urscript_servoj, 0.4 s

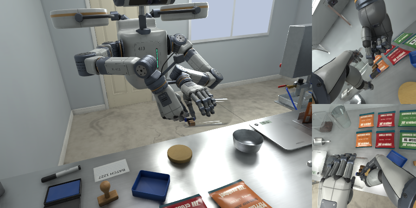R joints 90 27 -88 75 99 -63 74, 521 18 205, -37 65 -67, 83 -10 -55, 0, tips 15 40 122, 18 50 124, 7 43 67, -10 40 60, -21 40 54. L joints 45 28 -59 118 -10 -82 59, 530 62 191, 56 8 -82, -83 6 -56, 94, tips 15 4 124, 21 -108 119, 4 -102 126, -13 -103 123, -28 -105 101. Torso joints 678. Camera 1068 -239 526, -88 24 -42, 29 96 -6
servoj([1.5663, 0.4669, -1.5352, 1.3044, 1.7304, -1.1045, 1.2933]) # right
rq_move(255) # right
set_thumb([0.015, 0.040, 0.122]) # right
set_index([0.018, 0.050, 0.124]) # right
set_middle([0.007, 0.043, 0.067]) # right
set_ring([-0.010, 0.040, 0.060]) # right
set_little([-0.021, 0.040, 0.054]) # right
servoj([0.7877, 0.4908, -1.0295, 2.0515, -0.1784, -1.4382, 1.0269]) # left
rq_move(6) # left
set_thumb([0.015, 0.004, 0.124]) # left
set_index([0.021, -0.108, 0.119]) # left
set_middle([0.004, -0.102, 0.126]) # left
set_ring([-0.013, -0.103, 0.123]) # left
set_little([-0.028, -0.105, 0.101]) # left
set_torso([0.678])

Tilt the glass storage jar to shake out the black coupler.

servoj([1.5442, 0.4474, -1.5443, 1.3029, 1.7085, -1.0783, 1.3088]) # right
rq_move(253) # right
set_thumb([0.015, 0.040, 0.121]) # right
set_index([0.017, 0.049, 0.123]) # right
set_middle([0.007, 0.044, 0.066]) # right
set_ring([-0.010, 0.042, 0.059]) # right
set_little([-0.021, 0.041, 0.053]) # right
servoj([0.7901, 0.4894, -1.0299, 2.0545, -0.1781, -1.4444, 1.0218]) # left
rq_move(45) # left
set_thumb([0.012, -0.028, 0.124]) # left
set_index([0.022, -0.102, 0.121]) # left
set_middle([0.005, -0.080, 0.126]) # left
set_ring([-0.013, -0.098, 0.124]) # left
